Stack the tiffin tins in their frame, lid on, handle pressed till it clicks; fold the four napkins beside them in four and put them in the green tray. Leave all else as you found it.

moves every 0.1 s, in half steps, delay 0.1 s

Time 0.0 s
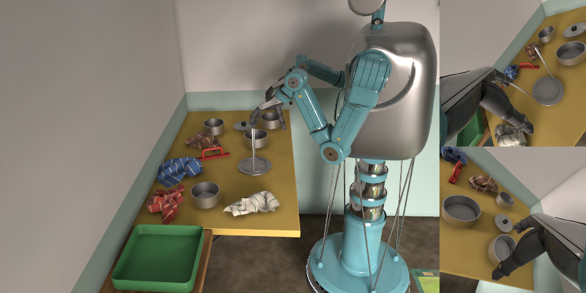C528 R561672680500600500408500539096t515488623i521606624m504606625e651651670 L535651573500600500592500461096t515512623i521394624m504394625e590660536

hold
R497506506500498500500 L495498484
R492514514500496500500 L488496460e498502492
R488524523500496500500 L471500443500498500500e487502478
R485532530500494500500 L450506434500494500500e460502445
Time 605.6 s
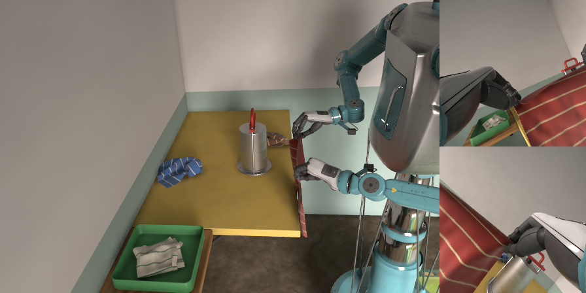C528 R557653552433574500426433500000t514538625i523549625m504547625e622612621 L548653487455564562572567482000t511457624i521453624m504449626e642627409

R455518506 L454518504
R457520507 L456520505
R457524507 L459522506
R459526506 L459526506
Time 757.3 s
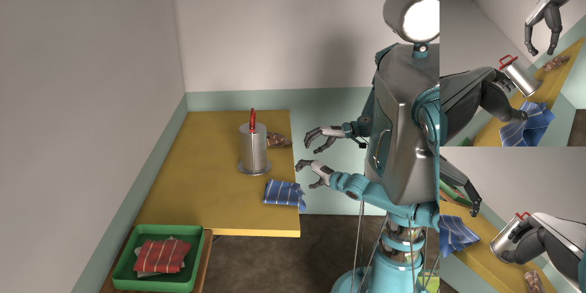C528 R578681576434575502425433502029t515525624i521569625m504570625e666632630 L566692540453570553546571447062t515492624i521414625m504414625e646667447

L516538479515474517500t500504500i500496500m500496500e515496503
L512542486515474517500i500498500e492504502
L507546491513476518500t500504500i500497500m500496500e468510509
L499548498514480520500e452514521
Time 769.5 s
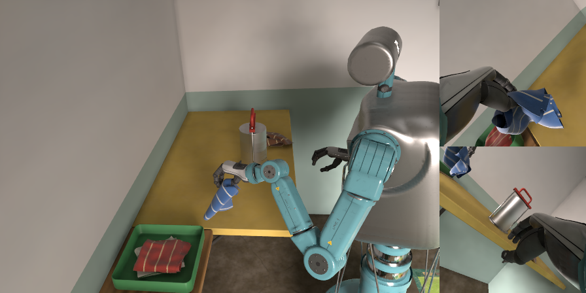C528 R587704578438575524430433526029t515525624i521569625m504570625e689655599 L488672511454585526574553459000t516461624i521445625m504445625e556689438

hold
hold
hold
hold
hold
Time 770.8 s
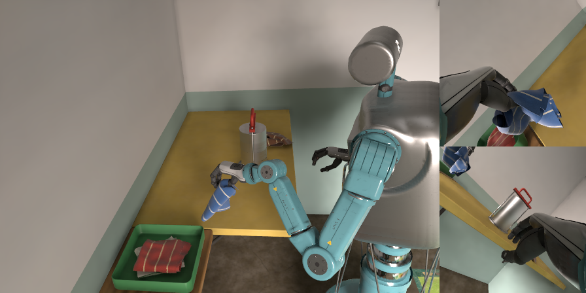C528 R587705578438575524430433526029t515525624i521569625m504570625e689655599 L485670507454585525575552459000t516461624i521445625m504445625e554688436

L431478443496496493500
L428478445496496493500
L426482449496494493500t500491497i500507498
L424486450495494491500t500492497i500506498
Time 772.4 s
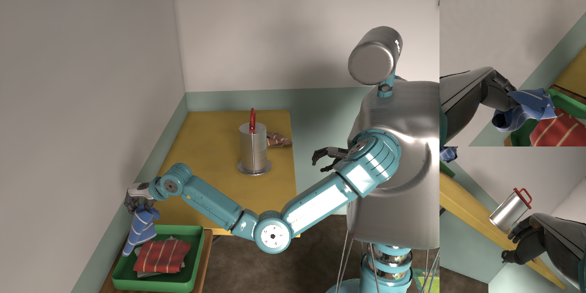C528 R587705578438575524430433526029t515525624i521569625m504570625e689655599 L424666473473596511589529464000t516461625i520446626m504446625e519657435

L470520501
L480516502
L489510502t501485495i500511496m500505498
Lt500490497i500507498m500503499
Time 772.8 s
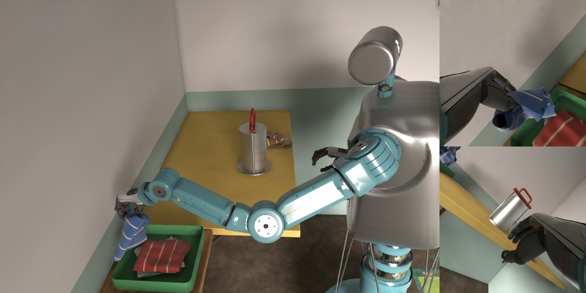C528 R587705578438575524430433526029t515525624i521569625m504570625e689655599 L417670473474596510590528466000t516461625i520446626m505446625e516653439

Lt500492497
hold
Lt500491497
hold
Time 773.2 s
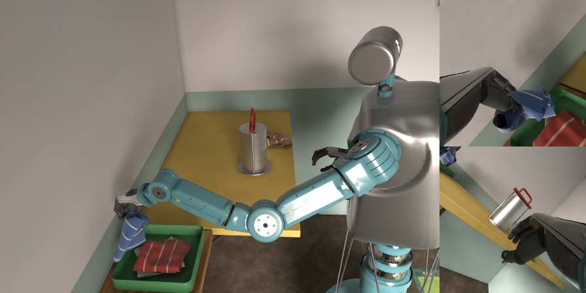C528 R587705578438575524430433526029t515525624i521569625m504570625e689655599 L416670473474596510590528466000t516462625i520446626m505446625e516653439

L501498497
hold
L499500498
hold
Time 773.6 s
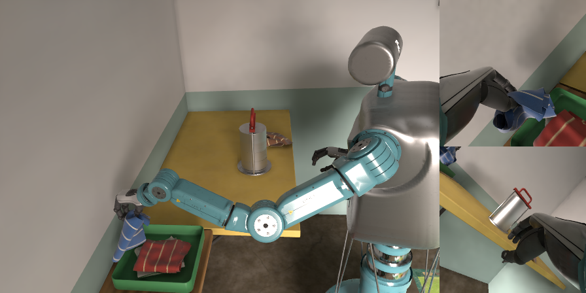C528 R587705578438575524430433526029t515525624i521569625m504570625e689655599 L417670472474596510590528466000t516462625i520447626m505447625e516653439

hold
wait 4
L502508499
L502516499
L503524498
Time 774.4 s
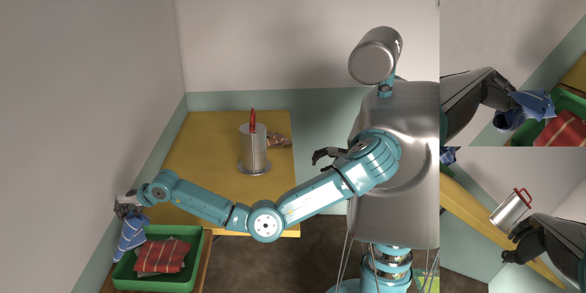C528 R587705578438575524430433526029t515525624i521569625m504570625e689655599 L417671472474596510590528466000t516462625i520447626m505447625e516653439

L503528498
L508530498
L512532497
L517530497501500502500
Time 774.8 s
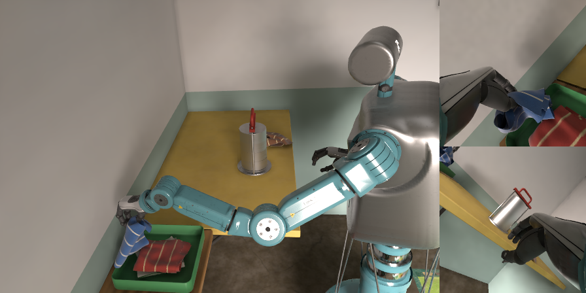C528 R587705578438575524430433526029t515525624i521569625m504570625e689655599 L418676472474596510590528466000t516462625i520447626m505447625e518656438

L521526497502500503500
L525524495502500503500
L527524495500500504500
L527524495500500504500
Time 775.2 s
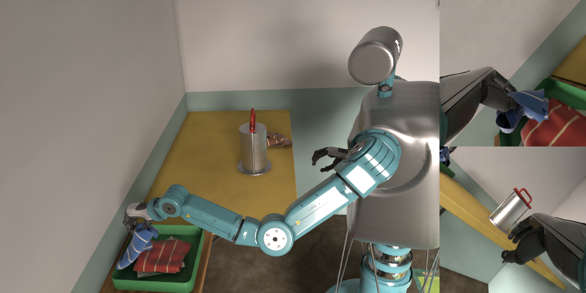C528 R587705578438575524430433526029t515525624i521569625m504570625e689655599 L422682471472595511589530466000t516462625i520447626m505447625e522662435

L527524495502500503500
L527524495502500503500
L527522495502500503500
L527520495503500505500
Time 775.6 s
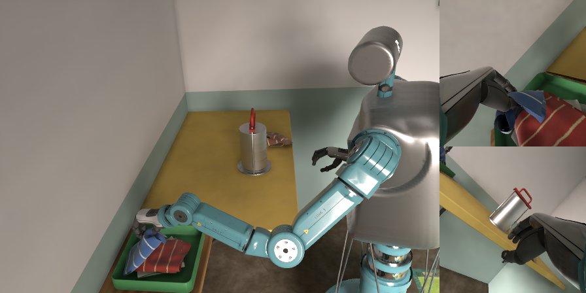C528 R587705578438575524430433526029t515525624i521569625m504570625e689655599 L428687470469594512588533467000t516462625i520447626m505447625e529669431

L527520495
L527518498502500503500
L524516497500500504500
L523516496500500504500
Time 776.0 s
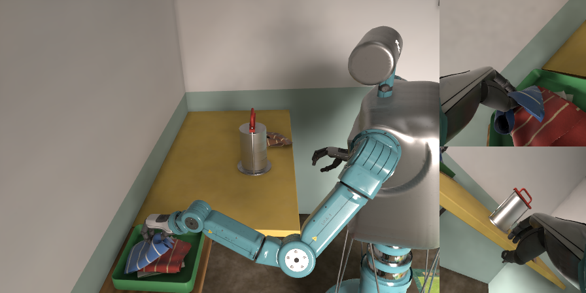C528 R587705578438575524430433526029t515525624i521569625m504570625e689655599 L433691469466593513587537467000t516462625i520447626m505447625e535674427

L521514497
L522514498502500503500
L522514498
L520512498501500502500
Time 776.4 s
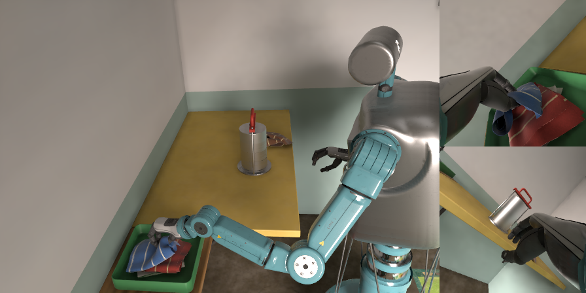C528 R587705578438575524430433526029t515525624i521569625m504570625e689655599 L438694468463592514586540468000t516462625i520447626m505447625e540677425

L512508497
L506504499
hold
hold
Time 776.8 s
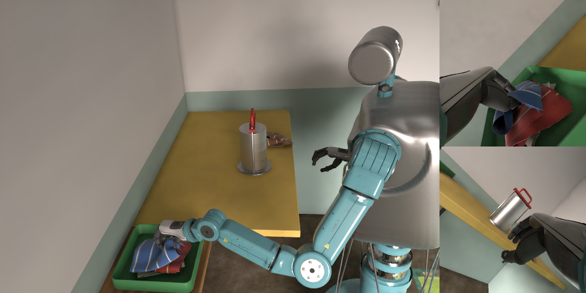C528 R587705578438575524430433526029t515525624i521569625m504570625e689655599 L441696468462591514586540468000t516462625i520447626m505447625e544679424

hold
L497498502i500506498
L495498503t500493498i500504498m500501499
L493498504t500501499i501497499m500495500
L493498504t499500500i500498500m500497500
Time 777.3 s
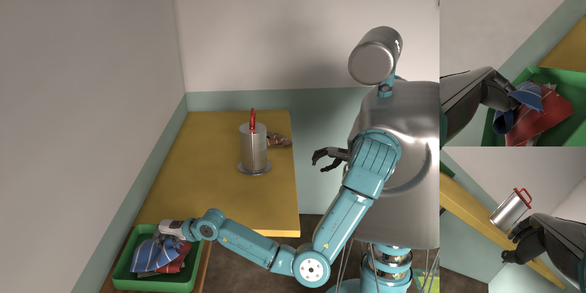C528 R587705578438575524430433526029t515525624i521569625m504570625e689655599 L440696468462591514586540468001t516462625i521446626m505446625e543679424

L493496504501500502500t499507500i500492500m500492500
L496496505t499504500i500496500m500498500
L498496504t500508500i500492500m500493500
L498496504t500501500i500499500m500499500
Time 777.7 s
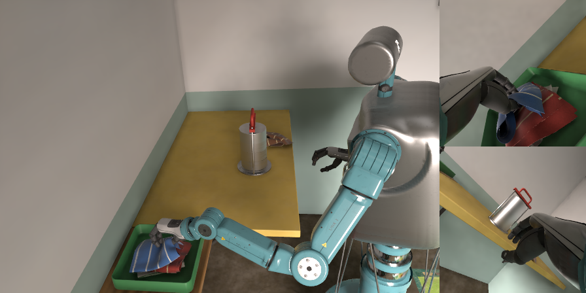C528 R587705578438575524430433526029t515525624i521569625m504570625e689655599 L439695469462591515585541468011t515466624i521440625m504440625e542678425

L499498503t500506500i500494500m500494500
L501498502t500510500i500490500m500490500
Lt500515500i500485500m500485500
Lt500518500i500482500m500484500
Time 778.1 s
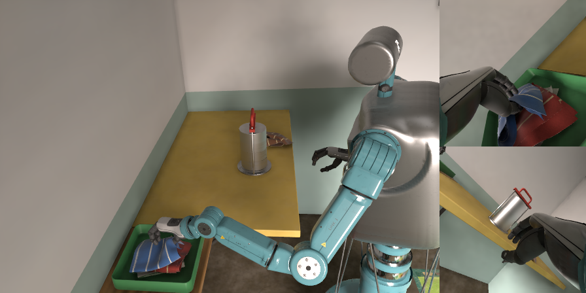C528 R587705578438575524430433526029t515525624i521569625m504570625e689655599 L439695470462591515585541468027t515474625i521432626m504432625e542678425

Lt500517500i500483500m500483500
hold
hold
hold
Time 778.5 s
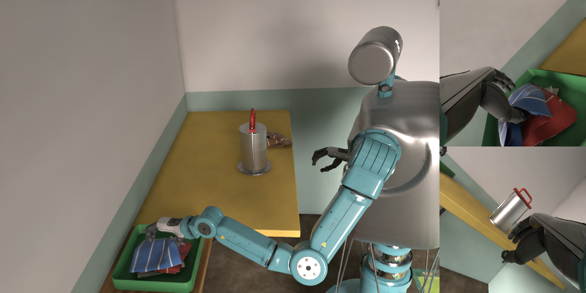C528 R587705578438575524430433526029t515525624i521569625m504570625e689655599 L439695470462591515585541468063t515492625i521413626m504414625e542678425

hold
hold
L502500496t500503500i500497500m500497500
L504500491
L507498484t500504500i500496500m500496500
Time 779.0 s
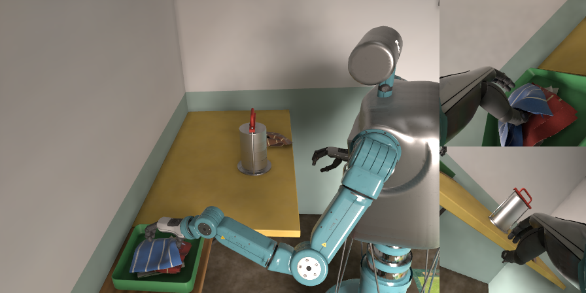C528 R587705578438575524430433526029t515525624i521569625m504570625e689655599 L439695469462591515585541468068t515495625i521411626m504411625e542678425

L508498482
L506500478
L503502477
L504502479
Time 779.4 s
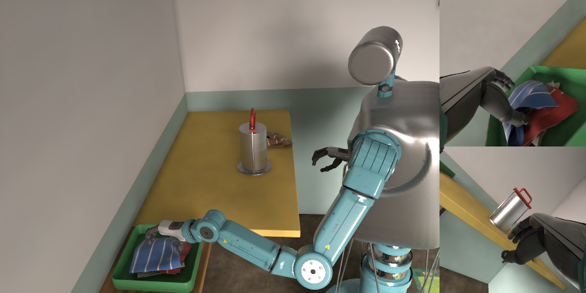C528 R587705578438575524430433526029t515525624i521569625m504570625e689655599 L441694465461591515585541468074t515498625i521408626m504408625e543678422

L505502476
L505502476
L504500475
L504500475
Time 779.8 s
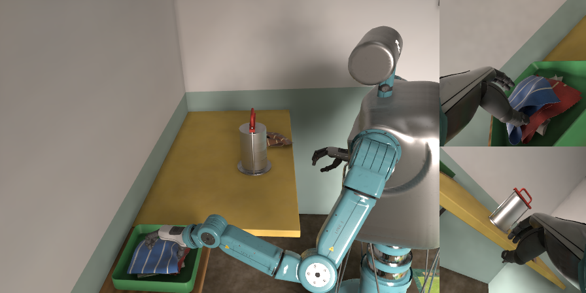C528 R587705578438575524430433526029t515525624i521569625m504570625e689655599 L442695460462591515585541468074t515498625i521408626m504408625e545677418

L504498475
L505496474
L510492473t500499500i500501500m500501500
L511478479t500497500
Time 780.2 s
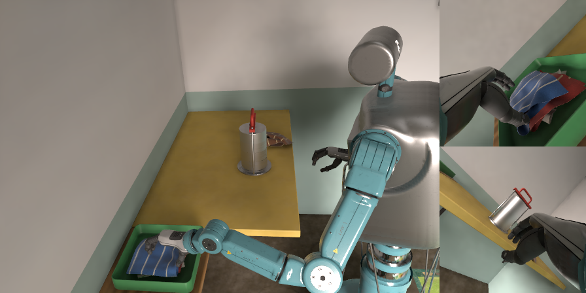C528 R587705578438575524430433526029t515525624i521569625m504570625e689655599 L443694455461591515585541468074t515498625i521408626m504408625e547676414

L512464486t500499500m500502500
L514456492t500499500m500501500
L517452497t500494500i500504500m500503500
L522446506501502502500t500496500m500504500
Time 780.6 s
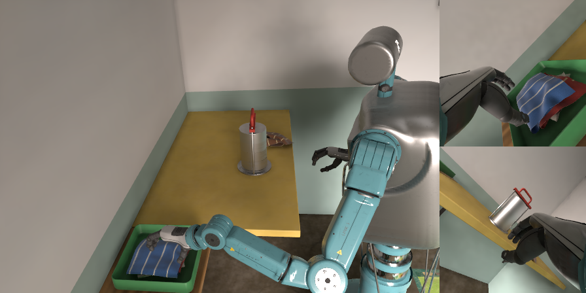C528 R587705578438575524430433526029t515525624i521569625m504570625e689655599 L446686452461591515585541468071t515496625i521409626m504410625e548674410

L524444514500500504500m500505500
L520454518500500504500t500498500i500504500m500504500
L515468517t500497500i500501500m500501500
L508484509t500499500i500501500m500501500
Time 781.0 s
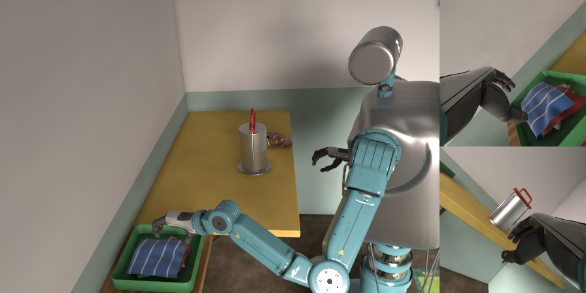C528 R587705578438575524430433526029t515525624i521569625m504570625e689655599 L450676455459590515584544468062t515492625i521414626m504415625e548673408

Lt500498500i500501500m500502500
Lt500493500i500505500m500504500
Lt500499500i500500499m500501500
L504500502501500502500i500501500
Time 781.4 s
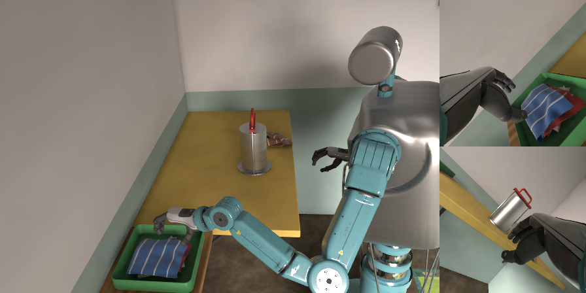C528 R587705578438575524430433526029t515525624i521569625m504570625e689655599 L451674455459590515584544468055t515487625i521417626m504417625e548673408

L521496511502500503500
L540492521504500507500t500501500m499500500
L562492531504502511500t500496500i500503500m500502500
L576494539504502514500t500499500i500502500
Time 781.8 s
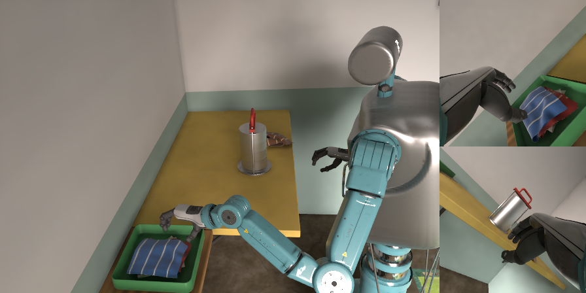C528 R587705578438575524430433526029t515525624i521569625m504570625e689655599 L457673458456588517582548469057t515489625i521417626m504417625e551675408

L581494543505502516500t500498500i500501500m500501500
L582498544507502517500t500494499i500504499m500503499
L582502544507502517500t500501500i500501500m500501500
L582506544507502517500t500496500i500504500m500502500
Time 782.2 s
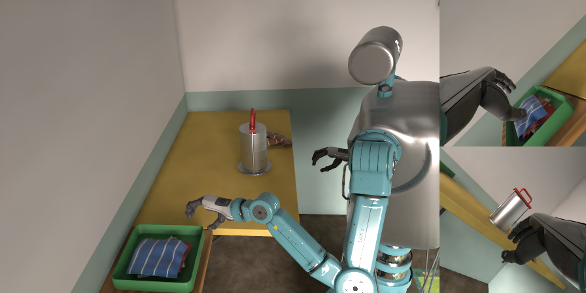C528 R587705578438575524430433526029t515525624i521569625m504570625e689655599 L474672468446581521575558470050t515485624i521420625m504419625e566683412

L580510545508504518500t500499500i500502500m500502500
L580514548508504521500i500501500m500501500
L579520546508502521500t500493499i500504500m500503500e618506539
L575522544509502520500t500498500m500504500e610490525
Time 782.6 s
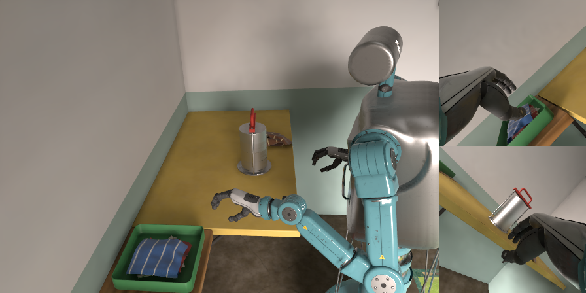C528 R587705578438575524430433526029t515525624i521569625m504570625e689655599 L491674478435571527565571472047t515483624i521422625m504421625e588689420

L561518536507504517500t500497500i500502500m500501500
L546514526505504513500t500493499i500505499m500503499
L524510514t500500501i500501500m500501500
L508504505t500496500i500504500m500502500
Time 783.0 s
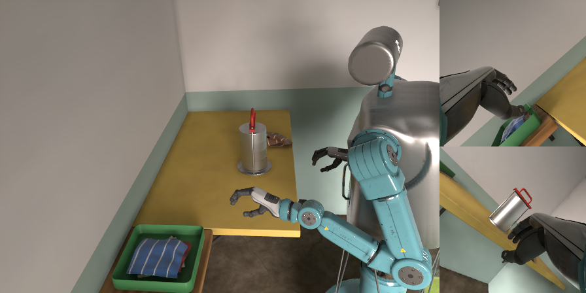C528 R587705578438575524430433526029t515525624i521569625m504570625e689655599 L503677484428562531556579475037t515477624i521427625m504424625e608687425

Lt500504501i500498501
Lt500503500
Li500498500
R500492500e502494496 L500492500e500494500
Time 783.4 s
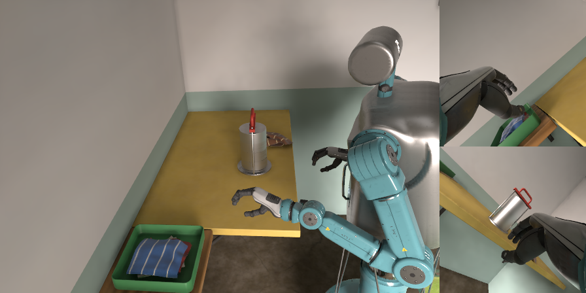C528 R587705578438575524430433526029t515525624i521569625m504570625e689655599 L503677485428562532556579475039t515480625i521426626m504425625e610686426

R500478500e508484493 L500478500501500502500e502484503
R500464500e510472489 L500464500e500472504
R500454500e511464491 L500454500e500466504
R500446500e509458495 L500446500e496464505
